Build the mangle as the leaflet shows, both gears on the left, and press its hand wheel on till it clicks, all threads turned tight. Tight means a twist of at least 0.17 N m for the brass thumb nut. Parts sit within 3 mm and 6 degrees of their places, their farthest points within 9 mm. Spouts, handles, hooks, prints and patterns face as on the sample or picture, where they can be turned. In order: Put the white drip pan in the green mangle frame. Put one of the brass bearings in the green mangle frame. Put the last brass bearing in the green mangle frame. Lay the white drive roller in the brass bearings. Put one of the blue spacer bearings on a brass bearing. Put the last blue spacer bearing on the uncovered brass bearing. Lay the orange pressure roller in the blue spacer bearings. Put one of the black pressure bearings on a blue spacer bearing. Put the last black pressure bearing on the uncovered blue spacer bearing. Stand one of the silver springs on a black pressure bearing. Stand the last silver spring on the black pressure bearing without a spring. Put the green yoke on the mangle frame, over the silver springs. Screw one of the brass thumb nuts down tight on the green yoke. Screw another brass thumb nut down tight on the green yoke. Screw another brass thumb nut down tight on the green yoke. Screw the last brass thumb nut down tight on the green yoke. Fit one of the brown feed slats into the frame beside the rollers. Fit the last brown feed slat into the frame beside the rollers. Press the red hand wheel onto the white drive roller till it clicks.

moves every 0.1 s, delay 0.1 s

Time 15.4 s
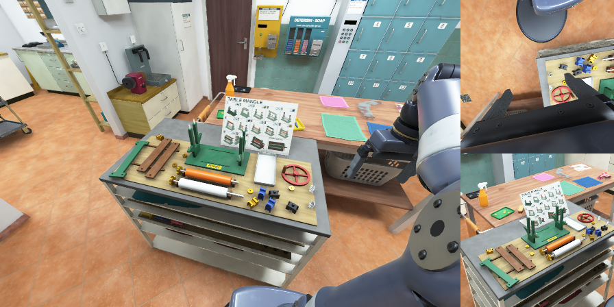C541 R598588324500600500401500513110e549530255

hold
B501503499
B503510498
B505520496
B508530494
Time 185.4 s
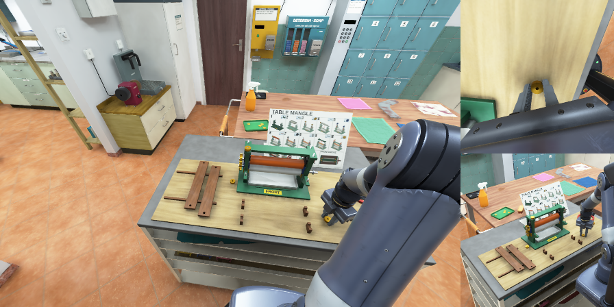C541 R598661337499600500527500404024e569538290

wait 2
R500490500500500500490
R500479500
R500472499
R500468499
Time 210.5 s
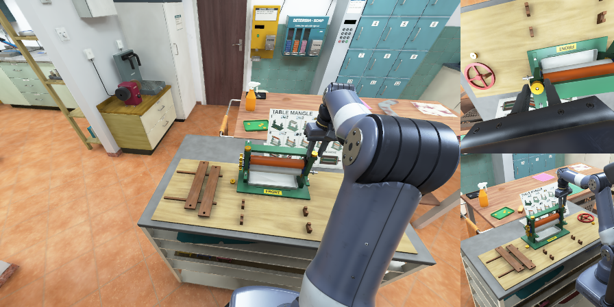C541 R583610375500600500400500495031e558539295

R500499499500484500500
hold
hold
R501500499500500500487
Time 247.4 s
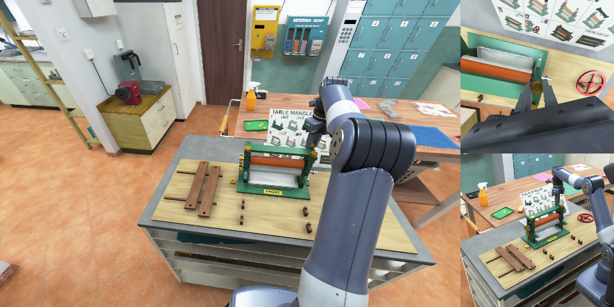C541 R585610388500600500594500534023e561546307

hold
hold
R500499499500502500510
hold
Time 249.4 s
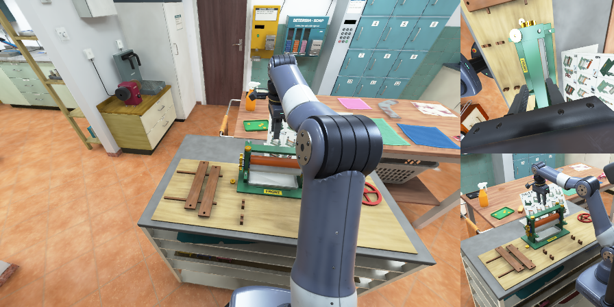C541 R543594387508600499496502600039e544542303

R455509498495457498500
R455513498495457499500
R455514498494457499500
R455514498493457499500
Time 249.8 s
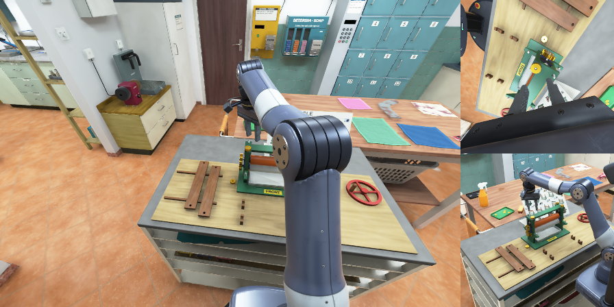C541 R523599387513599498436510576039e535544305

R454514498493456499500
R454514497493457499500
R457515497492457499500
R467520498492457500500
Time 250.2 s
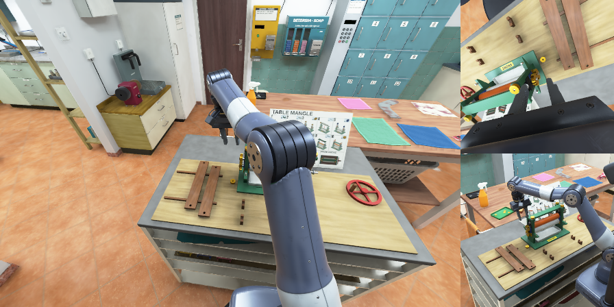C541 R503605386517598496404517520039e525549309

R479527498491458500500
R495535497491457499500
R508542497490457499500
R515545497490457500500
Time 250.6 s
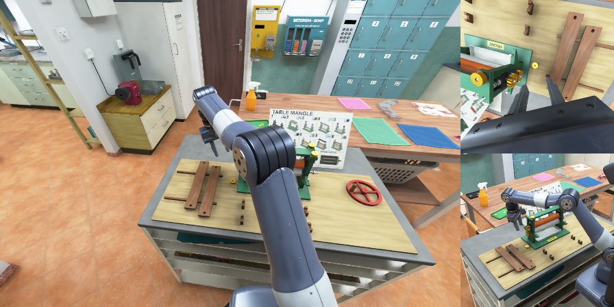C541 R496619386521598495412517456039e519553312

R516546497490458500500
R515544497489459500500
R515542497490462500500
R512535498492471500500
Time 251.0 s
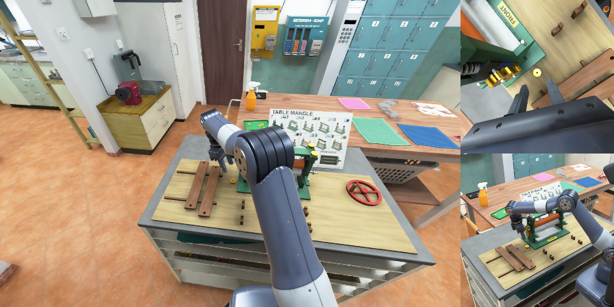C541 R502639385525597494455506411039e519555314

R508523498495483500500
R504511498498492500500
hold
R500499499
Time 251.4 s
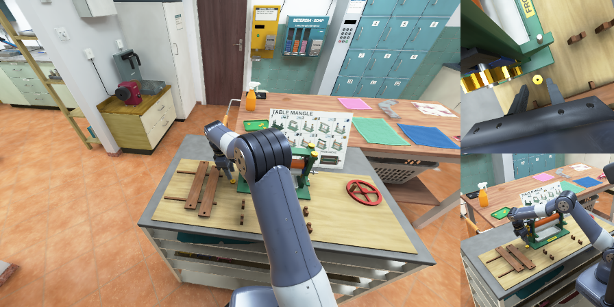C541 R505648385526596494477500403039e519558316

hold
R501501499
R503508499500502500500
R504516498501503500500
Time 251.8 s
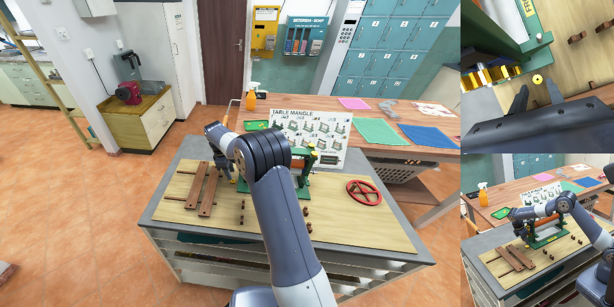C541 R505649385526596494476500403039e519558316

R504522498
R504523498500501500500
R504518499
R503511499
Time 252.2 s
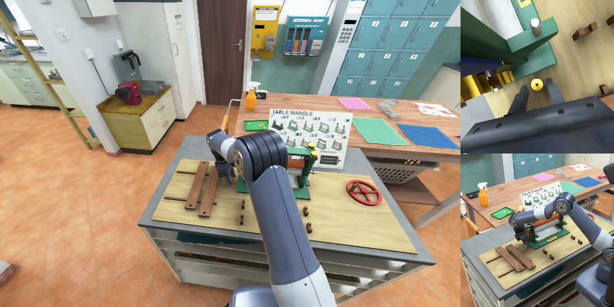C541 R506658384526596493474500404039e519561319

R502504499
hold
hold
R501499499501500500479
hold
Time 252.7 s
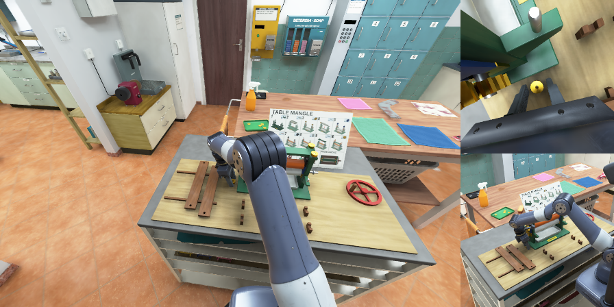C541 R507660384526596493473500404039e519562320

hold
hold
hold
hold
R501499499500500501492
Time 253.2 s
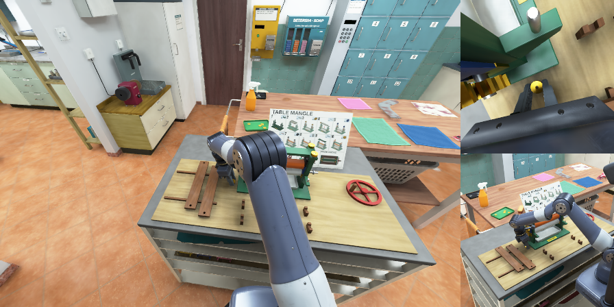C541 R507660384526596494473501404023e519562320

R500497499
R499488499
R497478500
R493468500
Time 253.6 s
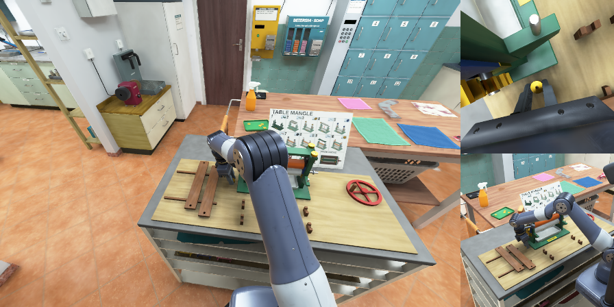C541 R506657384526596494473501404023e519561319

R488461500
R485454501499497500500
R485449503499493501500
R493447505499481503500
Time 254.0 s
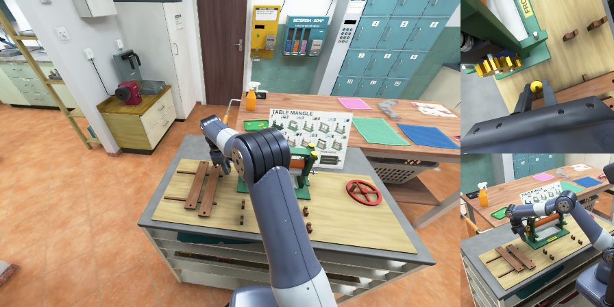C541 R501640385526596494477500403023e518557315

R501447506499469506500
R510452507499461506500
R516459507499457505500
R519465507500455503500
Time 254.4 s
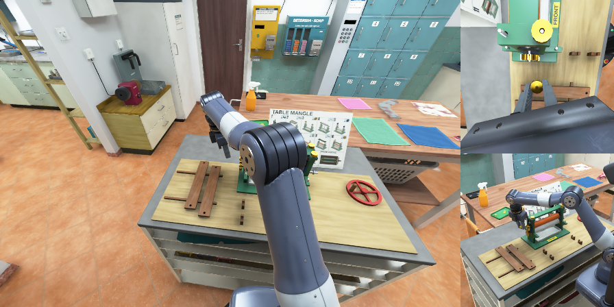C541 R502618388519598504524499403023e522550309

R521467508502453502500
R524470509503454501500
R527473510504455499500
R530480511505455498500
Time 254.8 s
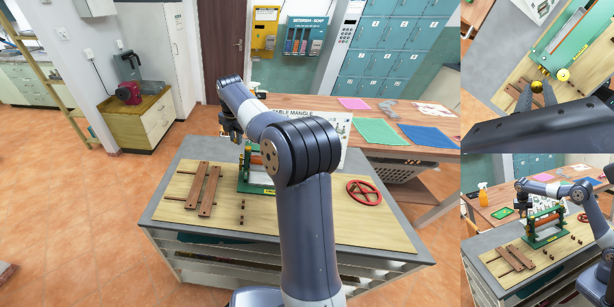C541 R511605392509598517581502441023e529543303

R530489510506459497500
R523501507505470497500
R513510503503483498500
R506509501
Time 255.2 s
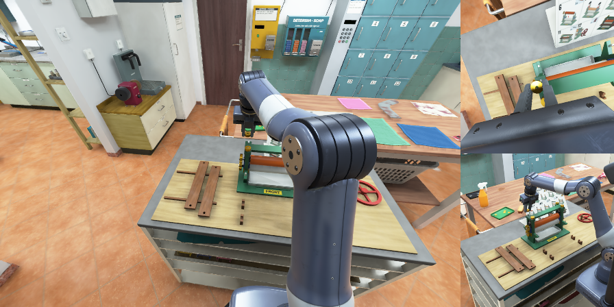C541 R522602396502596527599501490023e536539298

R503502500501498500500
R501499499
R500499499500500500500
R500500499
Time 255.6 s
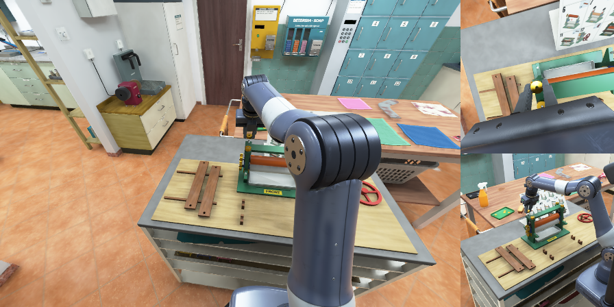C541 R523604397501596528600501494023e537539297

R501502499
R501505499
R501507499
R500508499
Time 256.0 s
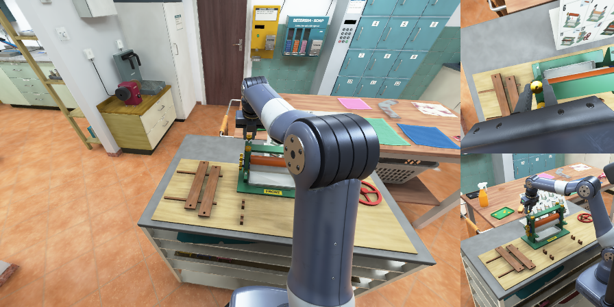C541 R523606397501596528600501493023e537539298

R500508499
R501507498
R501503499
hold
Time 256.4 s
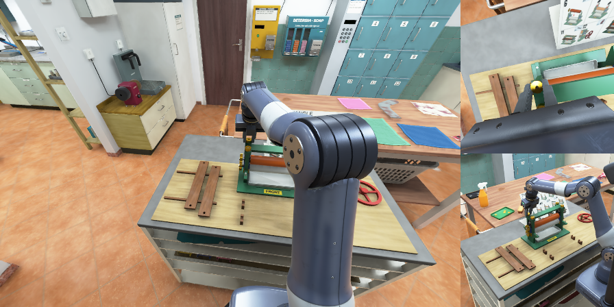C541 R523609397501596528600500493023e537539298

R500500499500500500504
hold
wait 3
R500500499500500500510
R500500499500500500508
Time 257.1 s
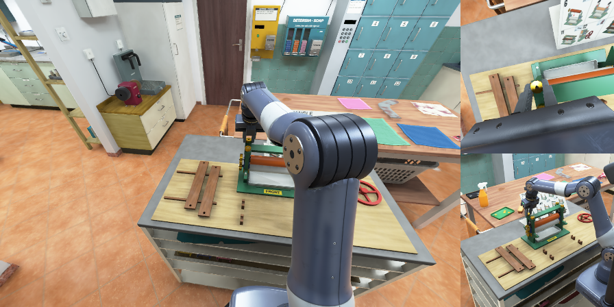C541 R523609397502596528600500493027e537539298

hold
hold
R501499499498500500500
R501499499494499500500
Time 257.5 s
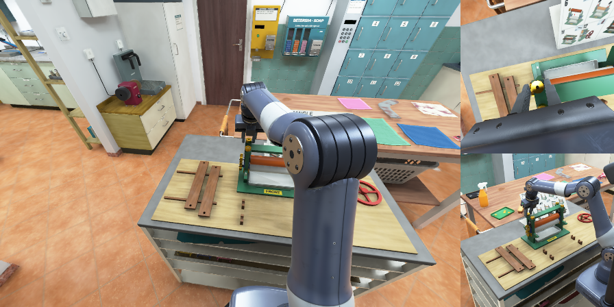C541 R523609397502596527600500493030e537539298

R501499499489499501500
R501499499485499501500
R501500499484498500500
R501500499487499500500
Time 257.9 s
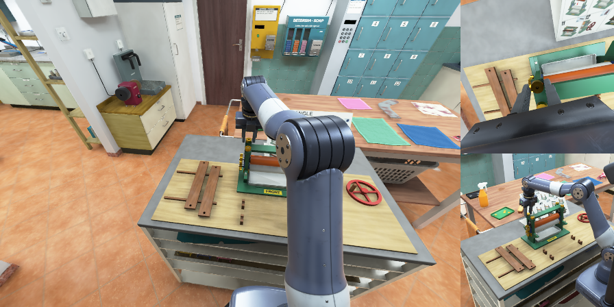C541 R523609397501600510600500495030e536544306

R501499498493499500500
hold
R501498499499500501500
R501499499500500501487
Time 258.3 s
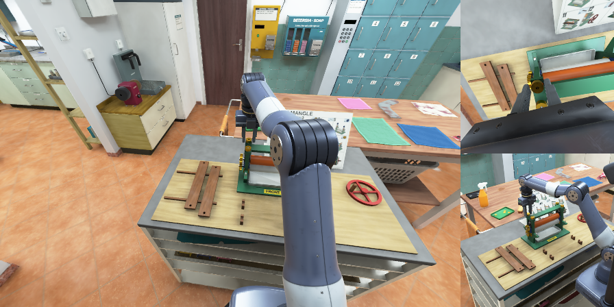C541 R523609396500600500600500497030e536549312

R501500499500500500500
hold
hold
R500499499500503500500
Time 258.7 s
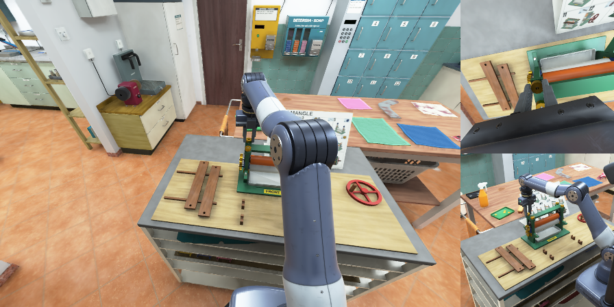C541 R523609396500600500600500497022e536550313

R500499499500515500493
R500499499500529500504
R500499499500541500500
R500499499500550500500
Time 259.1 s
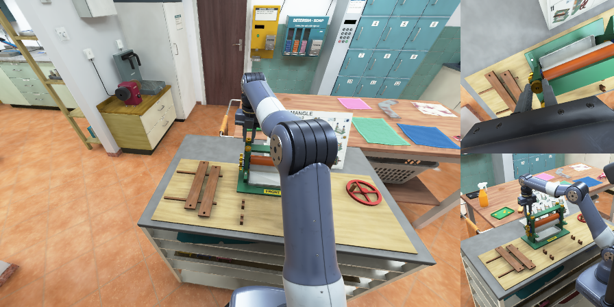C541 R523609396500600500594500467022e536550313

R500499499500555500500
R500499499500556500500
R500499499500555500500
R500499499500555500500
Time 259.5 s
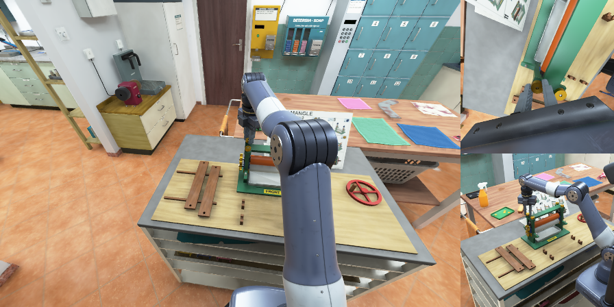C541 R523609396500600500541500409022e536550313

R500499499500555500500
R500499499500556499500
R500499499500556499500
R500499499501556500500
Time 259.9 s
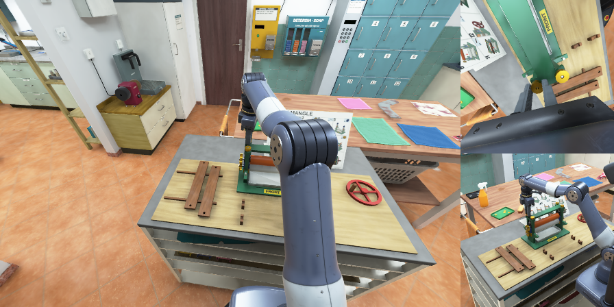C541 R523609396500600500460500408022e536550313

R500499499501555500500
R500499499501555500500
R500499499501555500500
R500499499500555500500
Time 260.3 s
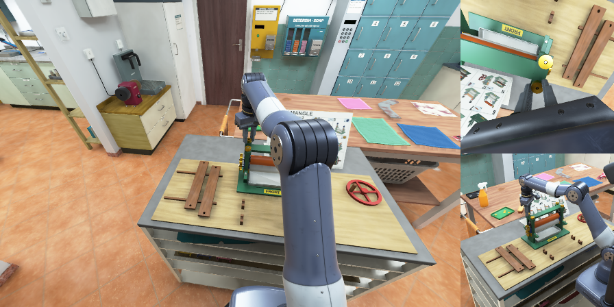C541 R523609396500600500405500468022e536550312

R500499499500555500500
R500499499501556500500
R500499499501556500500
R500499499500556500500
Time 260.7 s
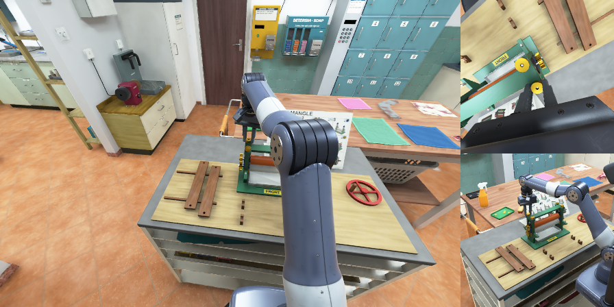C541 R523609396500600500412500548022e536549312

R500499499500555500500
R500499499500555500500
R500499499500555500500
R500499499500555499500
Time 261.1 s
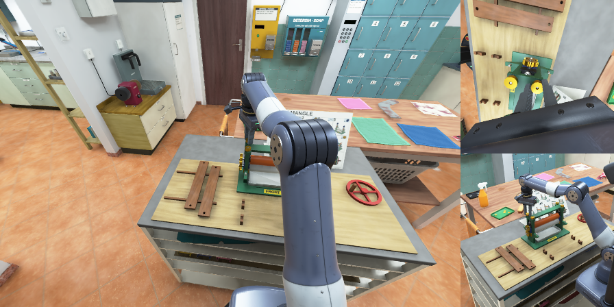C541 R523609396500600500476500597022e536550313

R500499499500555499500
R500499499501555500500
R500499499501555500500
R500499499501554500500
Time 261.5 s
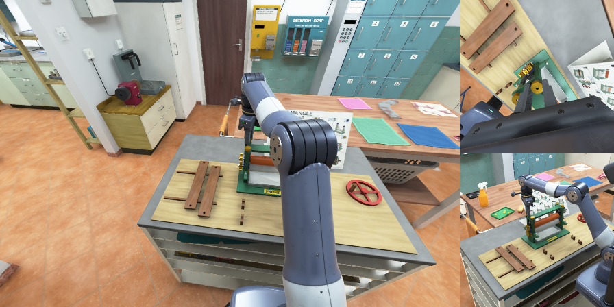C541 R523609396500600500556500583022e536550313

R500499499501547500500
R500499499501536500500
R500499499500520500500
hold
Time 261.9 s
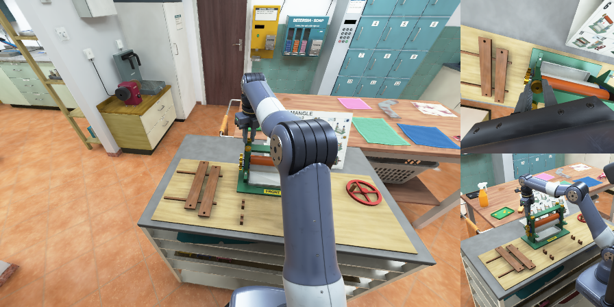C541 R523609396500600500594500534022e536550313

hold
R500499499500500500510
R500499499500500500508
hold
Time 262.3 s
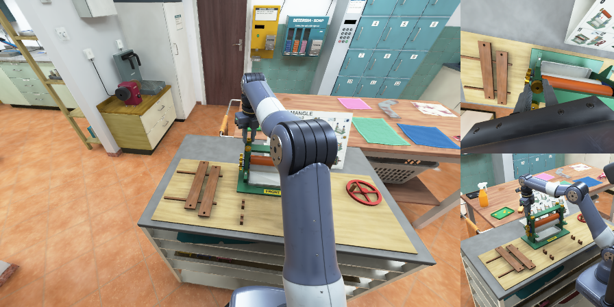C541 R523609396500600500595500532029e536550313

hold
R502499499500497500500
R501499499500485500500
R501499498501470500500
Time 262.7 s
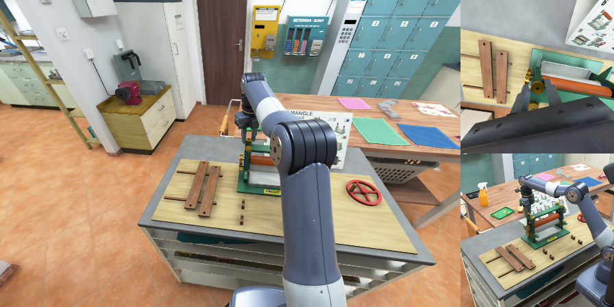C541 R523609397500600500593500536031e536550313

R501499498501457500500
R501499499500449500500
R501499499500445500500
R501499499500445500500
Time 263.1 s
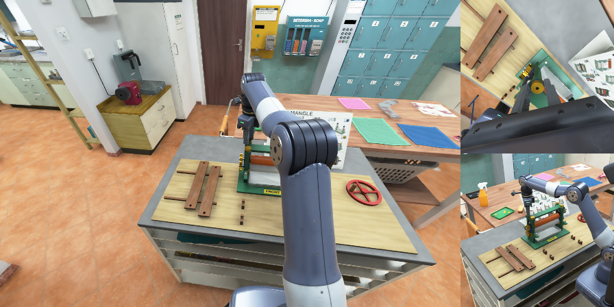C541 R523609397500600500551500586030e536550313

R501499499500444500500
R500500499500445500500
R500499499500445500500
R501499499500445500500
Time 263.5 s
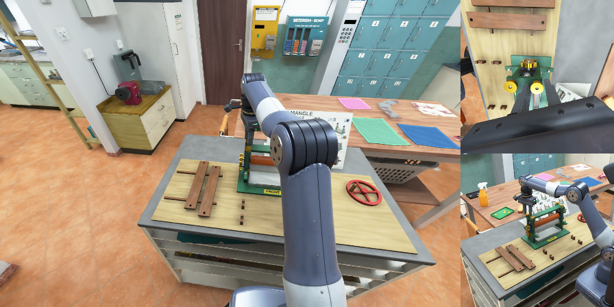C541 R523609396500600501471499596030e536550312

R501499499500445500500
R501499498499445500500
R501499498499444500500
R501499499500444500500
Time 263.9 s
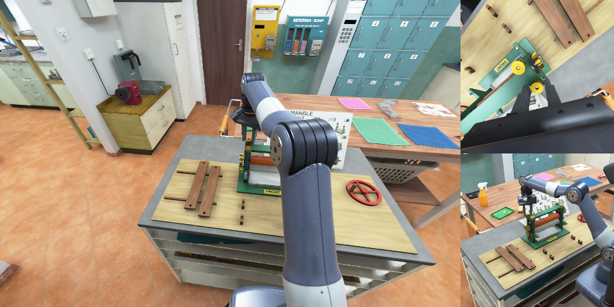C541 R523609396500600500410500543030e536550313

R501499499500445500500
R501499499500446500500
R500499499500445500500
R500499499500444500500
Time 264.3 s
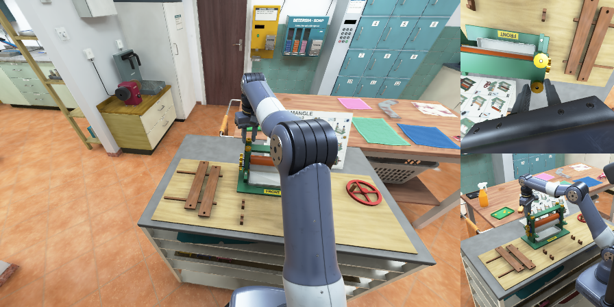C541 R523609397500600500407500462030e536550313

R501499498500445500500
R501499498500446500500
R501499499500445500500
R501499499500445500500
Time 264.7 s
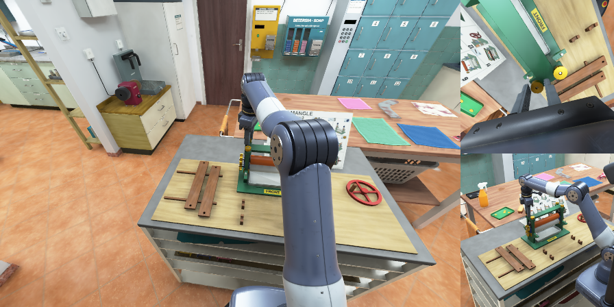C541 R523609396500600500465500406030e536549312

R501500499500444500500
R501499499500445500500
R500499499500445500500
R500499499500445500500
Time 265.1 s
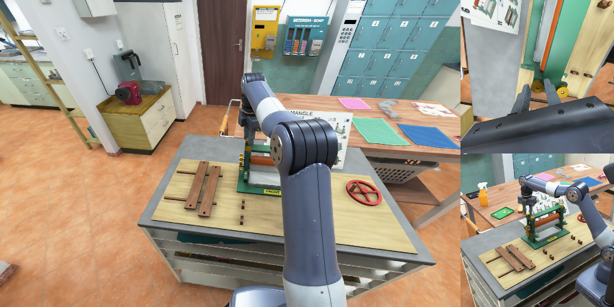C541 R523609396500600500546500411030e536550313

R501499498500445500500
R501499498500446500500
R501499499500454500500
R501499499500463500500
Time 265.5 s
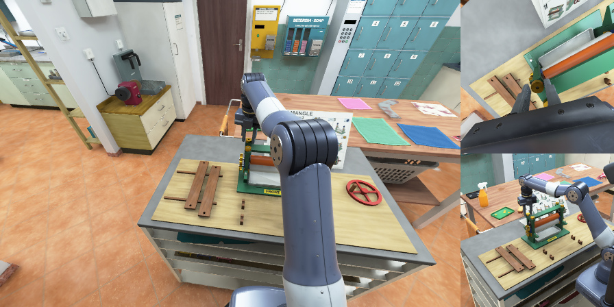C541 R523609396500600500596500472030e536550312

R501499499500479500500
R501499499500493500500
hold
R501499499500500500488
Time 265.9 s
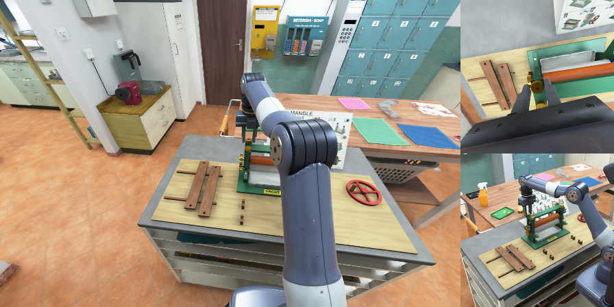C541 R523609396500600500600500498030e536550313

hold
hold
hold
R500499498500503500500
R500499498500515500500
